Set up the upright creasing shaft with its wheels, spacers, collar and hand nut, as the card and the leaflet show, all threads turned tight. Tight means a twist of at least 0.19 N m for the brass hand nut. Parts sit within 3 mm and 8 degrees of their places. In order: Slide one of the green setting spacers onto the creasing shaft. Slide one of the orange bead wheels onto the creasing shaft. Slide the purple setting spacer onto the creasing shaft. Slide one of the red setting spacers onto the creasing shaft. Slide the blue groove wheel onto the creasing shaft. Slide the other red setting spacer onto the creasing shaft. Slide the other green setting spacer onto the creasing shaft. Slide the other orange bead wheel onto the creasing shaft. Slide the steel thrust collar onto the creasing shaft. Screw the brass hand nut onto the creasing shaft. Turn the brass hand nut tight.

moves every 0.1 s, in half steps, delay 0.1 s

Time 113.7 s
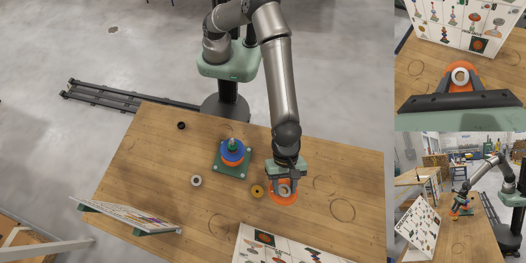C563 R544670275502581441400501498043e534581391

R474468520500534500500
R474466520500534500500
R474466520500536502500
R476468522502536502500
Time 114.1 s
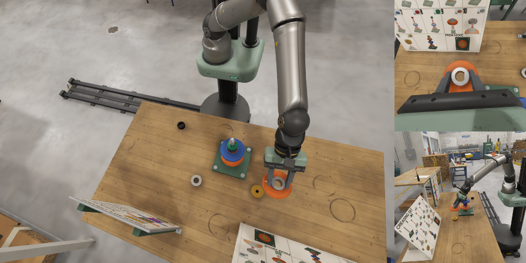C563 R538663280486581443403501525043e544581398

R474468522502536502500
R474468522500536502500
R476468522500534500500
R476466524500534500500
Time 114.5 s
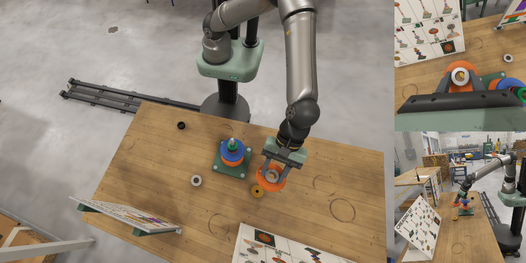C563 R532656285470581450414500551043e550582402

R474466524500536502500
R476468522500536502500
R476470522500534500500
R476472526500534500500
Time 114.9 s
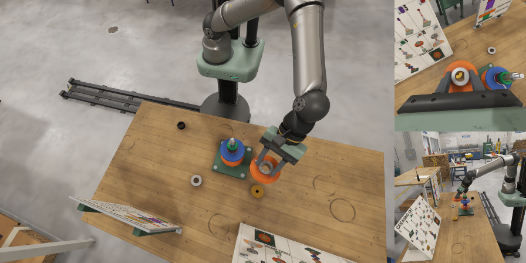C563 R526648290458581460431500573043e553584403

R476474528500536502500
R474476526500536502500
R472478526500534500500
R472480528500534500500
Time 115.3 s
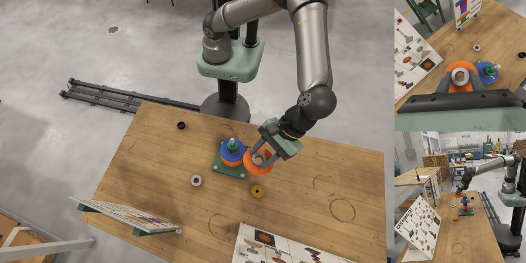C563 R521643296448581473454500589043e554586402

R472482530500536500500
R474486530502536500500
R472488530502536500500
R472490532500534502500
